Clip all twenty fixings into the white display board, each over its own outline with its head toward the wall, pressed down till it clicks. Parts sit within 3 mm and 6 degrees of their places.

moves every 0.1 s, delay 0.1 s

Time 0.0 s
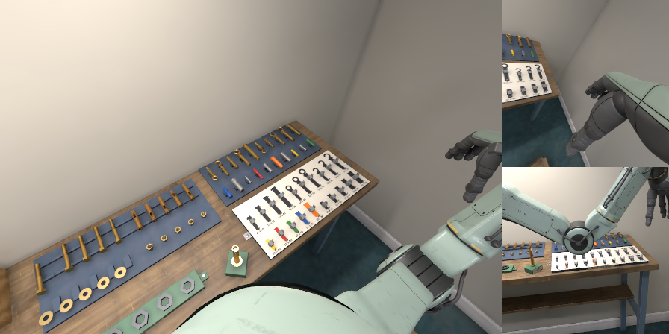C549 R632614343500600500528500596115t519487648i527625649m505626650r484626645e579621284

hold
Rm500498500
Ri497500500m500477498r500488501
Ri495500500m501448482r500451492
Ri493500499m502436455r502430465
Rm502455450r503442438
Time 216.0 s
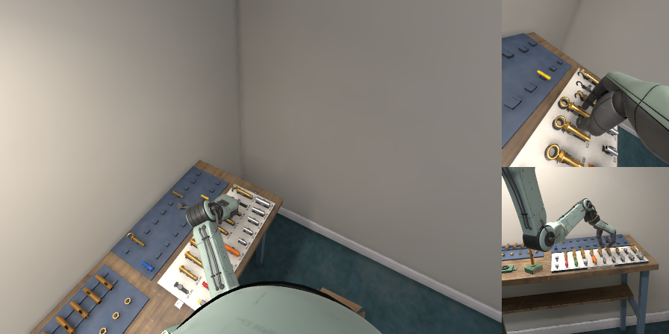C549 R473712367497600498551503586009t520536648i521576650m508552589r487549580e496665261

R501509498
R502510499
R502513499499500500500
R502517498
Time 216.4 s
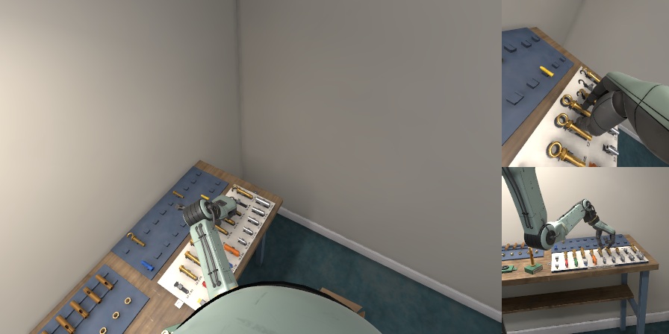C549 R472714368498600499551502586007t520536648i521574649m508552589r487549580e496665262

Ri499503502
hold
R500516496i499506503
Ri499507502
R500515496i498508502
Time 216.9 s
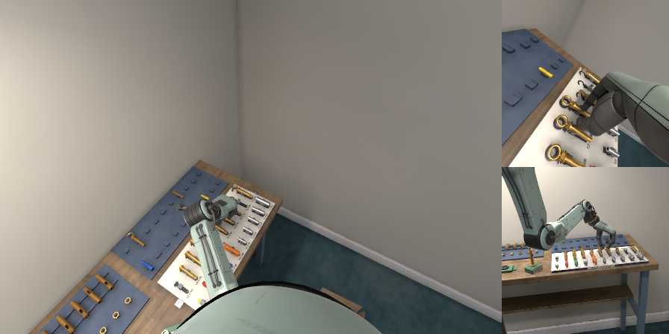C549 R473714369498600500551501586006t520537648i521571649m508552589r487549580e496665262

R500503496i498509502
R499490498i498510503
R490481506499501501500
R477476515502501502500i500499500
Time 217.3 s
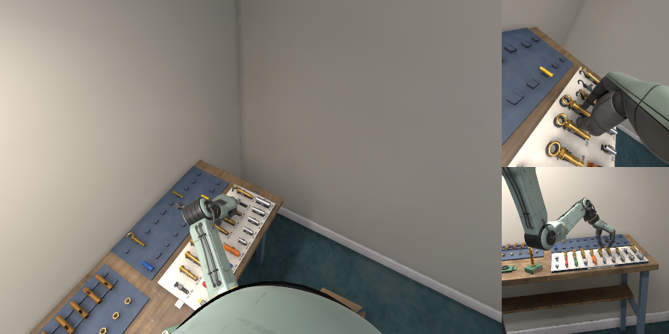C549 R471709368497600498551503586011t520537648i520581652m508553589r487549580e495665263

R464483523503501503500i501495498
R454490530504501503500
R450495533505501503500
R450499532505501504500
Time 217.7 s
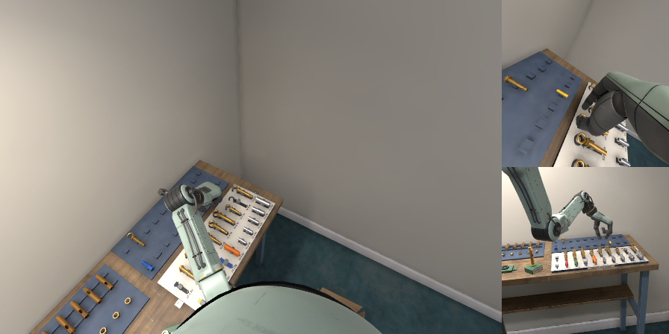C549 R452704381493600504552500585009t520536648i521576650m508553589r487549580e486660276

R452503531506501505500
R453506530506501505500
R457510527505501504500
R463514524505501503500
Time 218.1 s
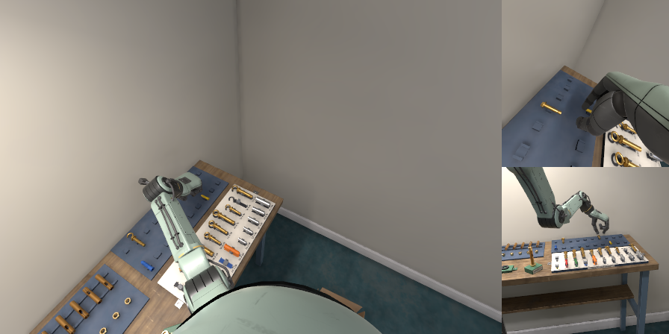C549 R431707395488599511554497584009t520537648i521576650m508553589r487549580e473651289

R475516517504500502500
R487516508
R496511503
R500504501501500501500
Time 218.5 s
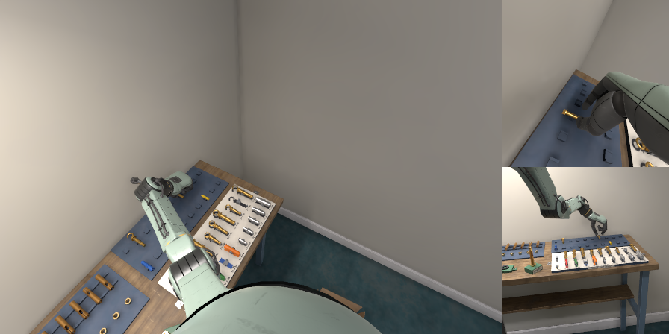C549 R424713400487598514554495584009t520537648i521576650m508553589r487549580e468646294

hold
hold
hold
R500507500
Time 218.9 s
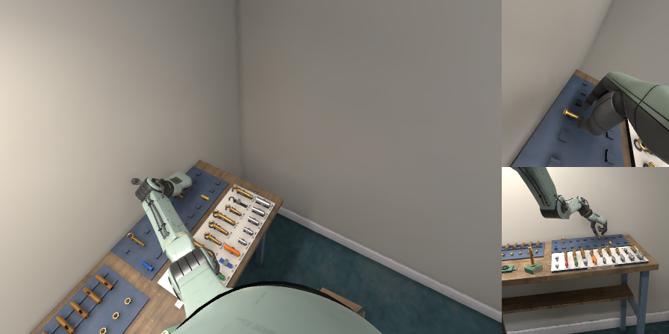C549 R424713400486598515554495584009t520537648i521576650m508553589r487549580e468646294

R501514500
R501515500
R500512500i500499500
R500508500t500503500i500496500
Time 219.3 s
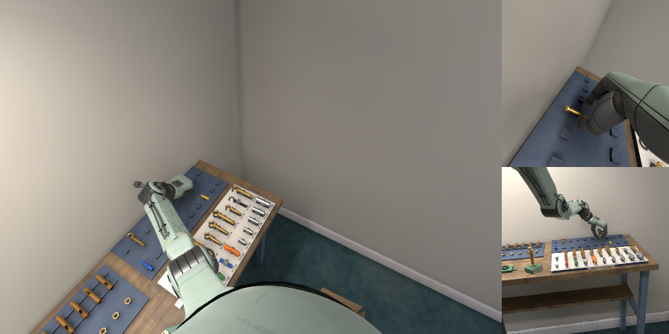C549 R424719400486598515554495584009t520536648i521576650m508553589r487549580e467645295

R500504500
Rt500503500i501496500
Rt500503500i501496500
Ri501496500
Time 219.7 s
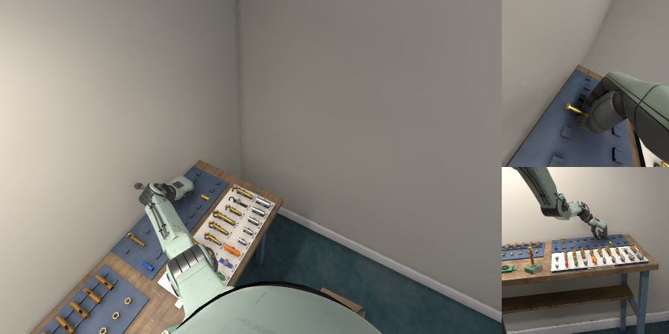C549 R424720400486598515554495584003t520540648i522571650m508553589r487549580e467645295

Rt500503500i500496500
Rt500503500i500496500
Rt500499500i499500500
Rt500503499i501496498m500500499r500500499
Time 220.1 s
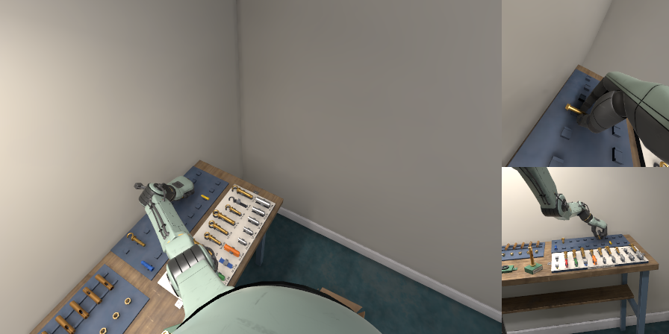C549 R424720400486598515554495584000t520542649i522568651m508553589r487549580e467645295

Rt501508498i502491497m500500496r500500496
R500498499t501512497i502488496
R501488494m500500496r500500496
R503479487t501511496i502488496m500500496r500500497
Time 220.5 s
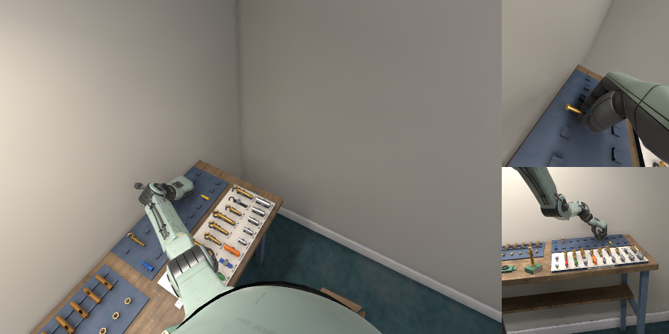C549 R424718399486598515554495584000t520543648i522567650m508553585r487549576e468646293

R505478477m500500496r500500497
R507481470500500501500m500500496r500500497
R507484466m500500496r500501497
R508486461
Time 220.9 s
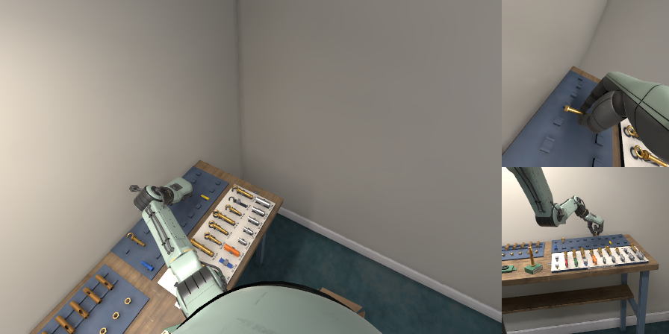C549 R427709387485598515554495584000t519543648i523566650m508553580r487549572e475655282

R510488454500500500500i501489496m500500497r500501497
R512490446
R513492441500500500500m500501498r500501498
R513494439500500501500
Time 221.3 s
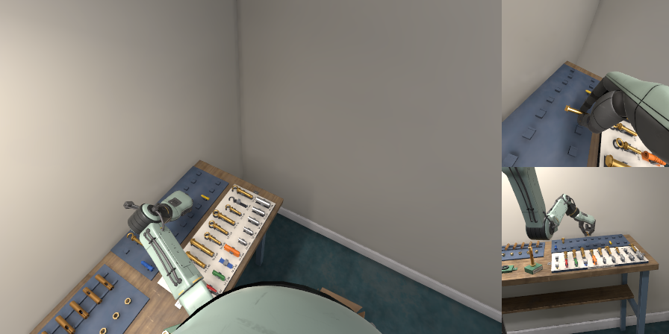C549 R432704364484597516554495584000t519543648i522566650m508553577r487550569e485663264

R513497439m500501499r499502499
R514499439
R514501438500500500500
R514504438
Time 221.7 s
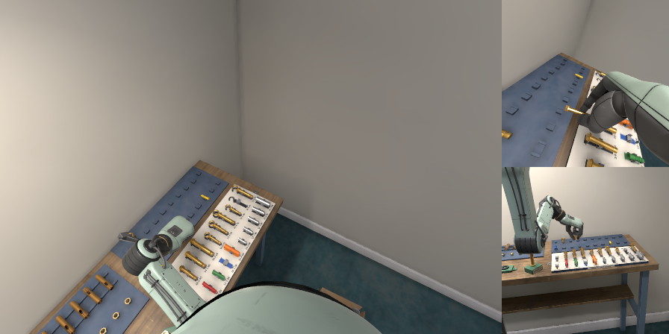C549 R437703337483597517555494584000t519543648i522566650m508554576r486552568e500667246

R513506439
R512509442499500501500
R512513447
R510516458
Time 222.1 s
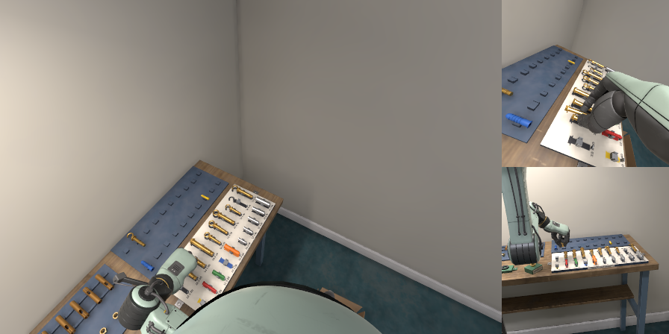C549 R442707312482597518555494583000t519543648i522566650m508554576r486552568e516666237

R506517473
R503514486
R500508495
hold
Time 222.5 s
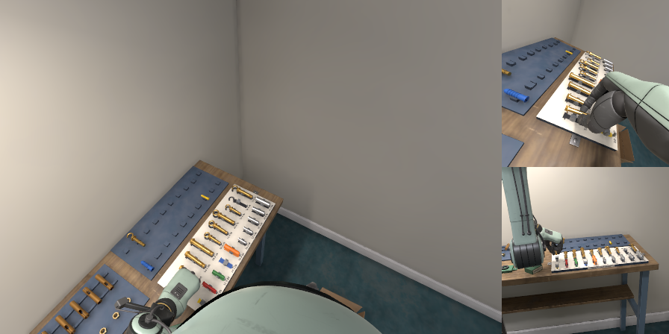C549 R444712304482597517555495583000t519543648i522566650m508554576r486552568e522666236

hold
hold
R501506500500503500500
R501512501500506500500
R500512501500505500500
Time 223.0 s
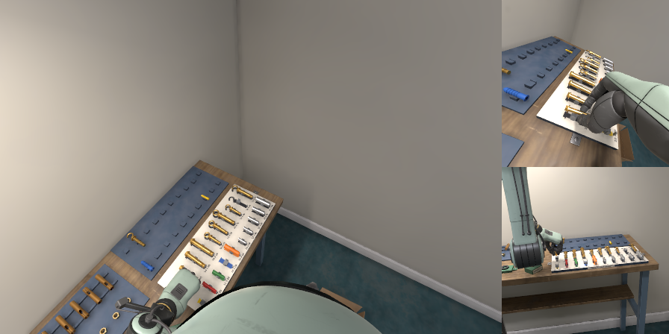C549 R444714304483597518557495582000t519543648i522566650m508554576r486552568e520666237

R500509500
R501505499
R501502499t502509498i501492497
R501501500t501503499i501497499
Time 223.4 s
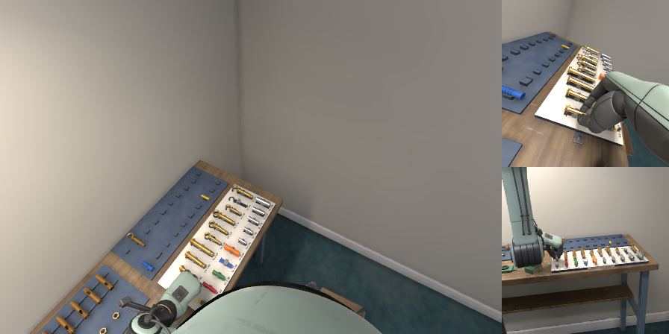C549 R445718304484597518560495580000t519543648i522566650m508554576r486552568e520666237

Rt500499500i500501500
R500500500
Rt500499500i500501500
hold
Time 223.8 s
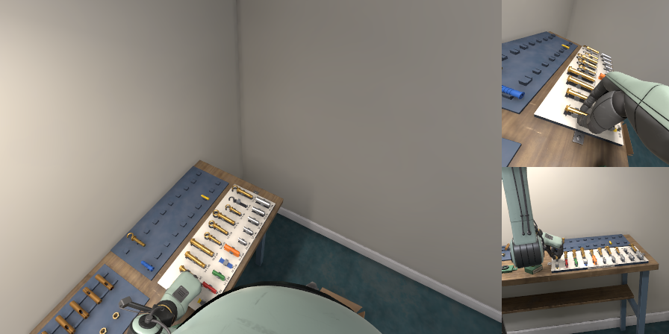C549 R445718304484597518560495580001t519541648i522568650m508554576r486552568e520666237

Rt500498500i499502500
hold
Ri499502500m500500501r500500501
Ri499504500m500501504r500498505
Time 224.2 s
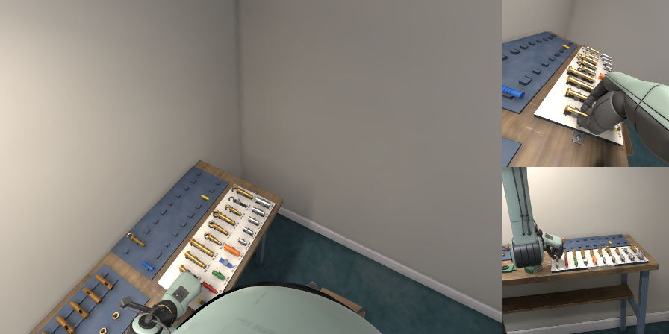C549 R445718304484597518560495580003t519539648i521570650m508554576r486552568e520666237

Rm500498508r500499506
Rm500499505r500499506
Ri500501500m500499507r501499506
Rm499500506r501498505
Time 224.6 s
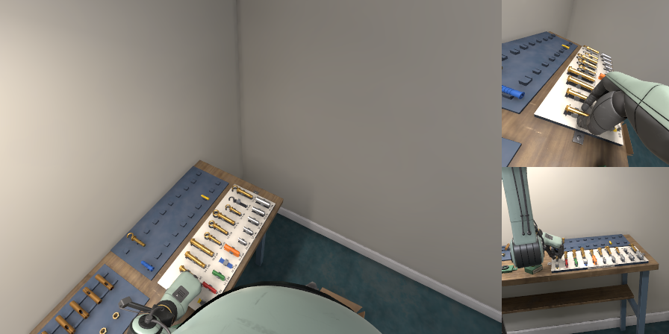C549 R445718304484597518560495580005t519539648i521573650m508553583r486550575e520666237

Rm500499505r500498504
R500498500m500500502r500499502
R499490500497498497500m500500501
R496483500494496493500
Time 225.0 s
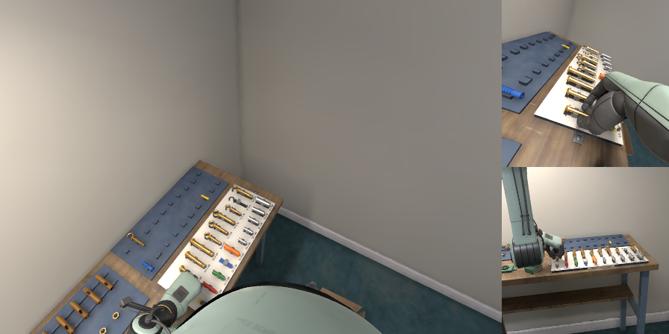C549 R445717304484597517559495580005t519539648i521574650m508552589r486548579e519666237

R487487497490494488500
R480494494489493486500m500500501
R485500495493495491500
R495505498497498497500
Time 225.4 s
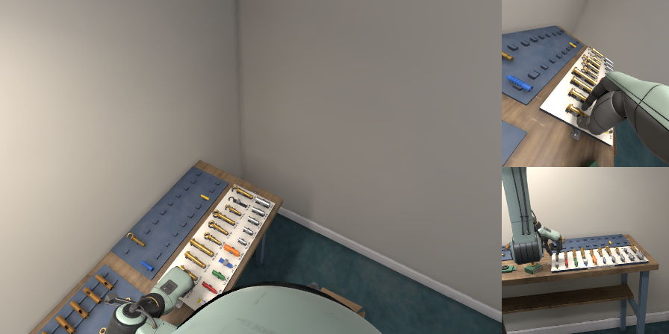C549 R439712302499600503551497586005t519539648i521574650m508552589r487548579e507667242

R501509499
R503511500
R503514500
R502516500i499503501
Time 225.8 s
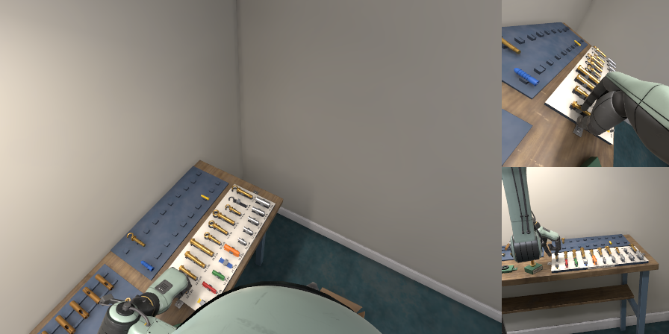C549 R439715302500600503551498586003t519539648i522569649m508552590r487548579e507667242

Ri499507502
R501512499i498509503
Ri498510503
Ri498511504
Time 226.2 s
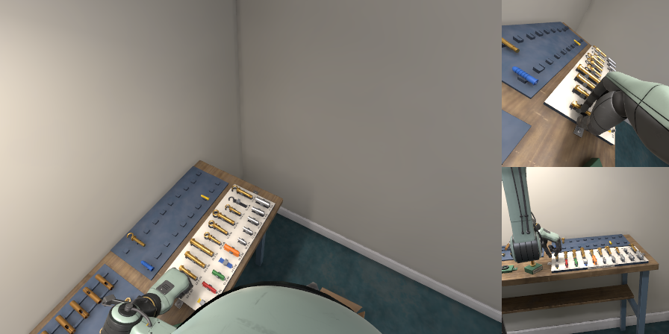C549 R439716302500600503551497586002t519539648i522568648m508552590r487548579e507667242

Ri498512504
R500506499i498513504
R499497499i497515504
R499491500i498514503
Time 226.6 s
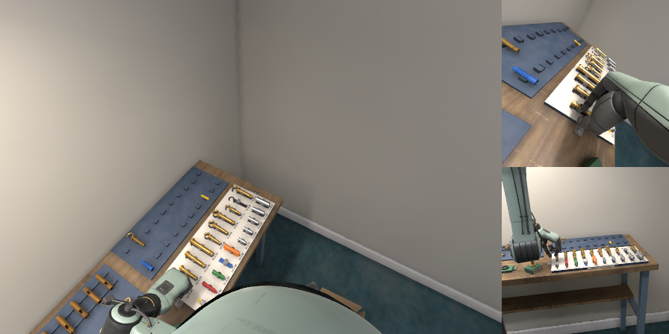C549 R439715302500600503551497586003t519539648i522570650m508552590r487548579e507667242

R500490501i498513502
R501494501i499503500
Rt500499501i501494499
R500499500i501492498
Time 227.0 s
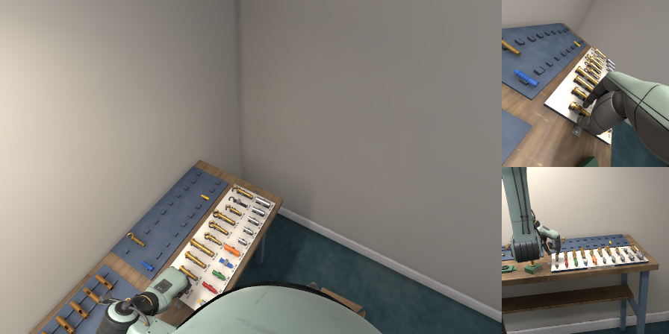C549 R439712301500600502551498586009t519539648i520582652m508552590r487548579e507667242

Ri501493498
hold
Ri500499500
hold
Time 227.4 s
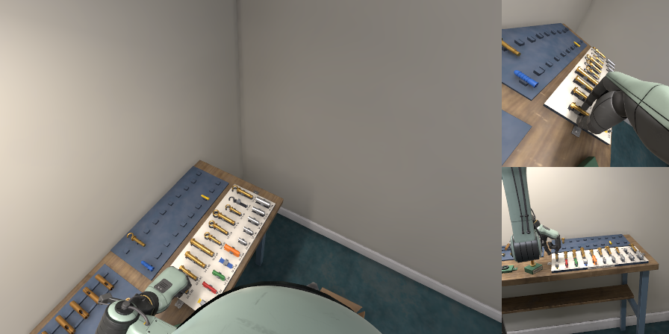C549 R439712302500600502551498586006t519538649i521574650m508552590r487548579e507667242

R500501500
hold
R500503501
R500505501
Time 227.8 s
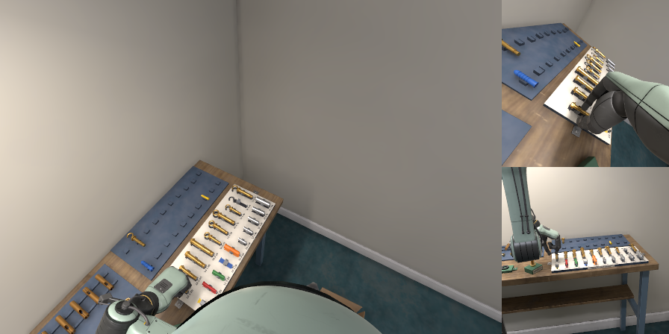C549 R439712302500600502551498586006t519538649i521574650m508552590r487548579e507667242

R501507500
R502510499
R502512500
R502515499
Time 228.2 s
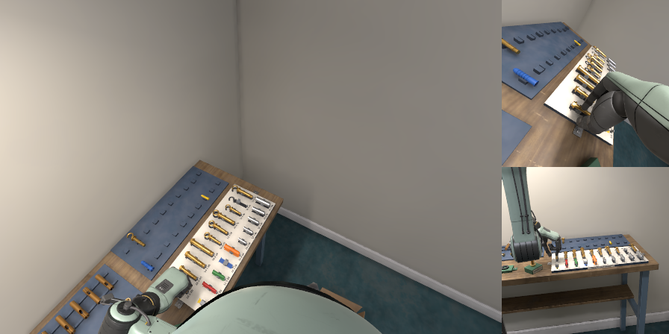C549 R439715302500600503551498586007t519538649i521575650m508552590r487548579e507667242

R501514499i500499500
hold
hold
hold
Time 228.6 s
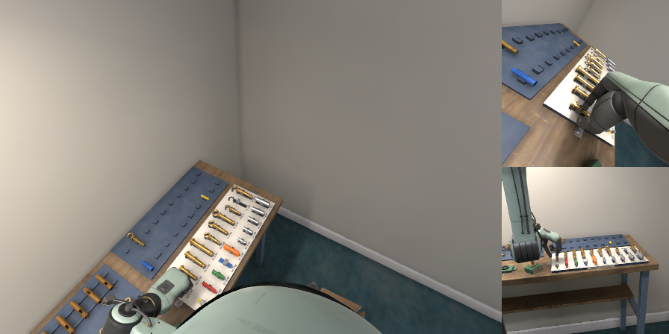C549 R439715303500600505551496586006t519538649i521573650m508552590r487548579e507667242

R499503498
R497494498i500500501
R498491499
R499491500
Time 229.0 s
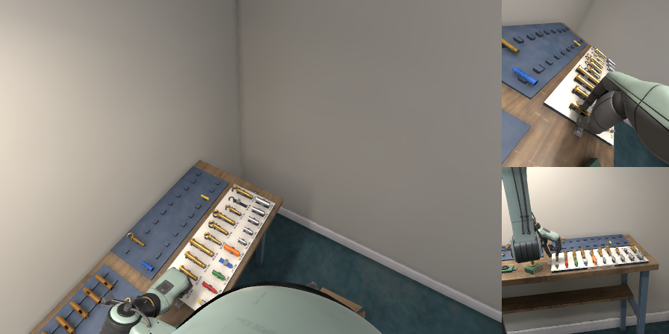C549 R439714302501600503551497586006t519538649i521574651m508552590r487548579e508667241

R501495500
hold
R500500500
hold
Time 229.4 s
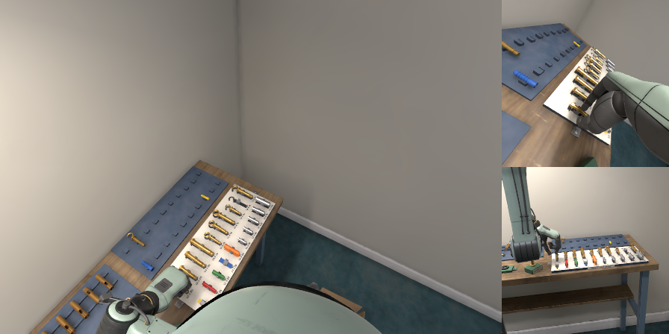C549 R439712302500600502551498586006t519538649i521573651m508552590r487548579e507667242

hold
hold
R500501499
R499502499
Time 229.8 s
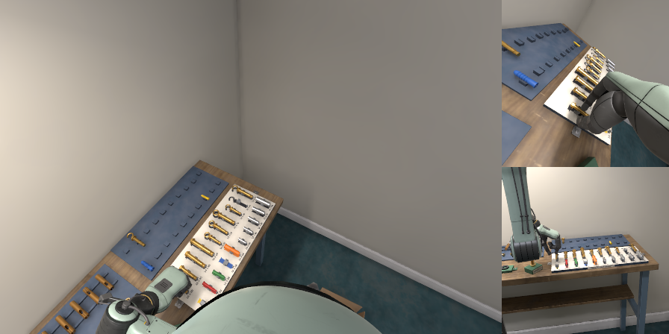C549 R439712302500600502551498586006t519538649i521573651m508552590r487548579e507667242

R499504500
R500506500
R501509500
R502511500
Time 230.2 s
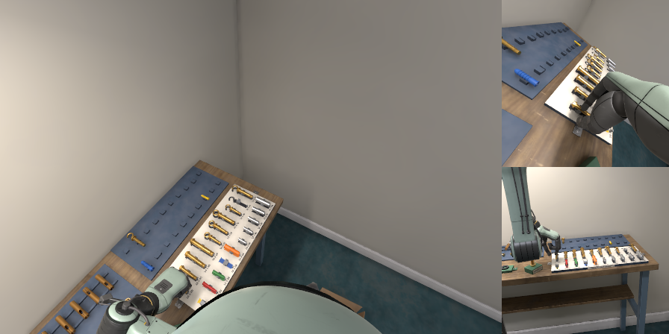C549 R439714302500600502551498586006t519538649i521573651m508552590r487548579e507667242

R502514499i500501500
R502516499
Ri499504501
Ri499505501
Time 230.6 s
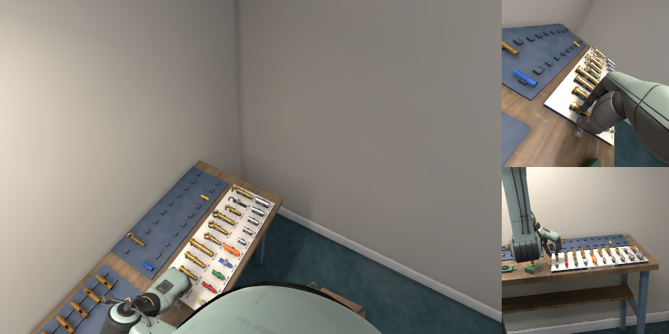C549 R439715303500600505551496586004t519538649i522570649m508552590r487548579e507667242

hold
Ri499506502
R501514498i499507503
R501501498
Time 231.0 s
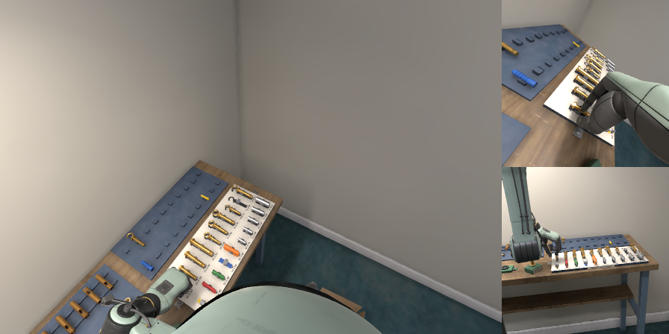C549 R439715303500600505551496586004t519538649i522571648m508552590r487548579e507667242

R499487500t500498500i498510503
R492478508498500500500i498509501
R483477517500501502500i500501499
R474483526502501503500t501499500i501497499
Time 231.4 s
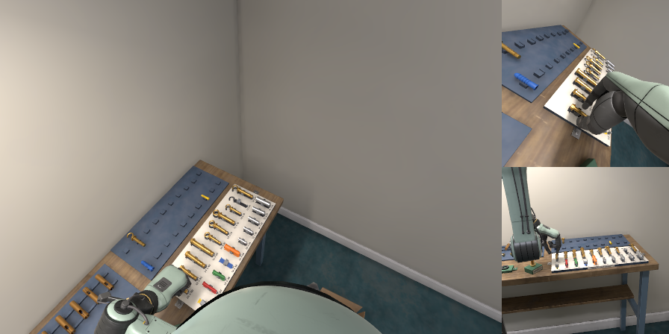C549 R437708304500600503551498586011t519537649i520581651m508552590r487548579e503667243

R466489533503501503500
R462494536503501503500
R462497536503501504500
R463499536504500504500
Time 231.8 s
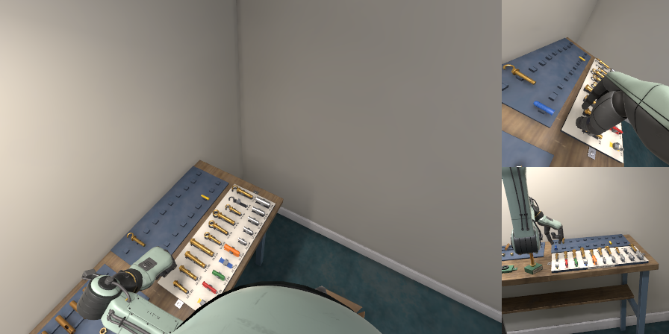C549 R422704319495600506552497585010t520536649i521577650m508552590r487548579e487665251

R463501536504500504500
R462504536504501505500
R463508535504501505500
R467512532504501504500
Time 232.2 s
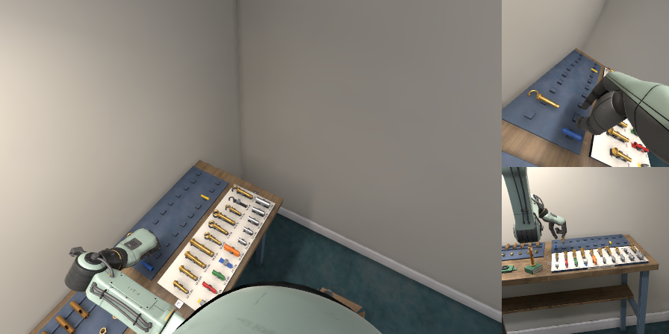C549 R405705335490599511554496584010t520536649i521577650m508552590r487548579e472660261

R472515526503500503500
R481515517502500503500
R490514509
R497509503
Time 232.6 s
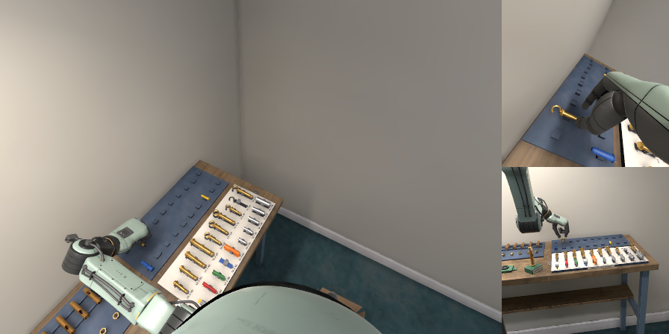C549 R395711346486598514554495584010t520536649i521577650m508552590r487548579e464656266

R500504500
hold
hold
hold
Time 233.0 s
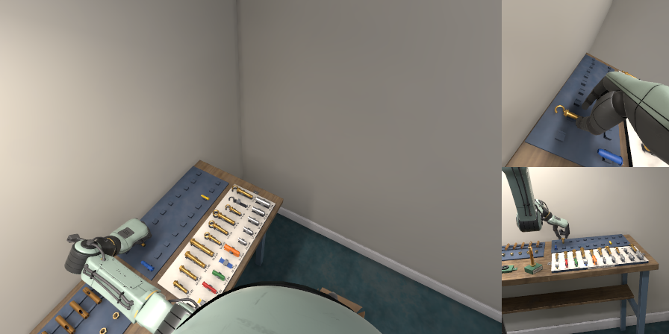C549 R394713346486598515554495584010t520536649i521577650m508552590r487548579e464656266

R500507499
R500514499
R500515499501500500500
R500512500t500503500i500497500
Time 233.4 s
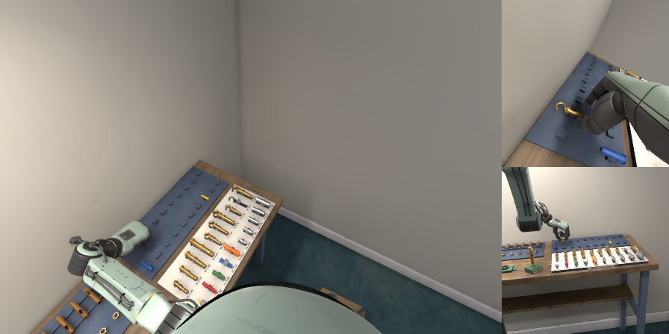C549 R394718346486598515554495584010t520536649i521577650m508552590r487548579e464656266

R501508500t500506500i500494500
R500504500i501494500
Rt500506500i501493500
Rt500505500i501494500
